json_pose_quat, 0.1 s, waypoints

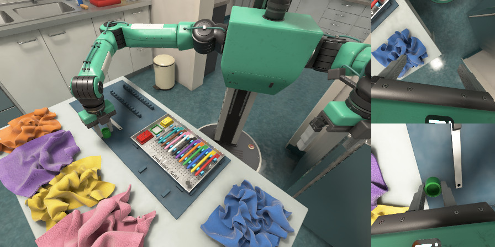R 487 -552 32, 0 0 -100, -86 51 0, 33. L 540 127 251, 0 1 -100, -25 97 1, 110. Base. Camera 883 -165 598, -67 -12 -73, -22 97 5
{"right": {"position": [0.487, -0.552, 0.032], "rotation": [0.001, -0.497, 0.868, 0.001], "gripper": 0.033}, "left": {"position": [0.540, 0.127, 0.251], "rotation": [0.002, 0.126, -0.992, -0.003], "gripper": 0.110}, "base": [0.000, 0.000, 0.000]}

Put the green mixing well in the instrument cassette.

{"right": {"position": [0.487, -0.552, 0.041], "rotation": [0.002, -0.497, 0.868, -0.002], "gripper": 0.023}, "left": {"position": [0.540, 0.128, 0.251]}, "base": [0.000, -0.001, 0.000]}
